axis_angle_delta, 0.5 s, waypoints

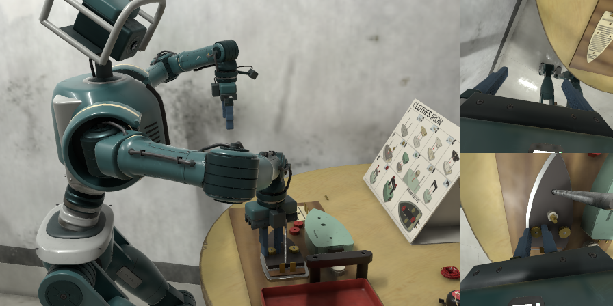R 387 -179 831, -1 0 -100, 97 25 0, 22. L 340 297 1009, 0 1 -100, 0 -100 -1, 110. Base. Camera 203 -1235 1467, 9 93 -35, 99 -10 -4

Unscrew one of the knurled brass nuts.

right position: 0.1 0.0 -0.1; rotation: 0.01 -0.01 1.00 63.4; gripper: 0.0
left position: 0.0 0.0 0.0; rotation: -0.96 -0.28 0.05 0.4
base: 0.0 0.0 0.0
